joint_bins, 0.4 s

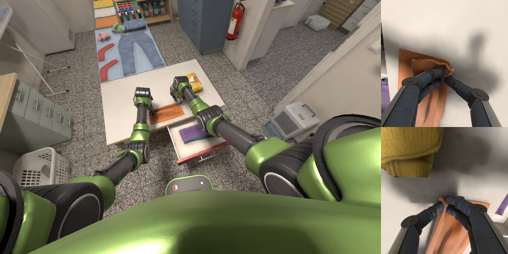R joints -16 45 38 16 -51 158, 715 -4 842, -12 0 -99, -83 -55 10, 1, tips 0 -9 146, 12 9 146, -12 9 147. L joints -4 27 70 -13 -66 -156, 668 194 841, -11 -4 -99, 95 30 -12, 1, tips 0 7 144, 12 -9 146, -12 -13 147. Torso joints 648. Base. Head -9 63. Camera 96 -9 1634, 45 -7 -89, -15 -99 0

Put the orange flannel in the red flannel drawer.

128 112 171 123 108 135 0 128 128 128 128 128 128 128 128 128 127 121 151 129 119 124 0 128 128 128 128 128 128 128 128 127 128 128 128 128 128 128
